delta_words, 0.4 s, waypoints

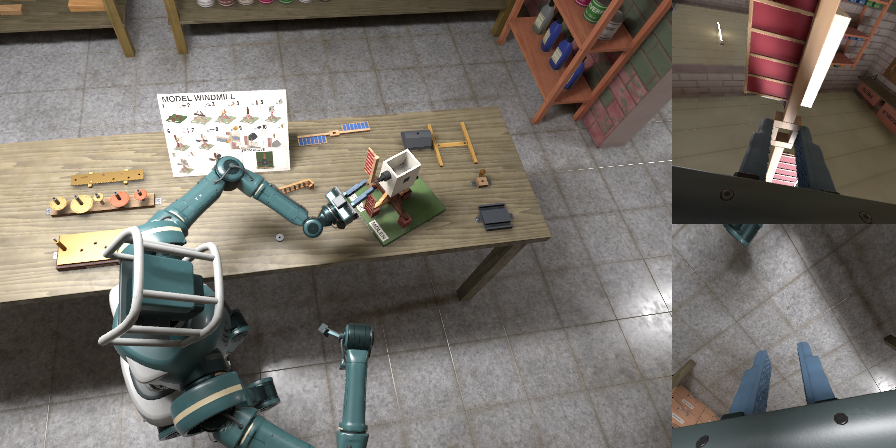R 132 1304 276, 0 100 0, 22 1 98, 28. L 186 1224 774, 78 -34 52, -55 0 83, 23. Base. Camera 1472, 6 88 46, 100 -7 0

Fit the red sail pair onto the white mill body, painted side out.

R right 0 ccw 1 L right 21 down 2 away 17 tipaway 0 close 22 B500500500
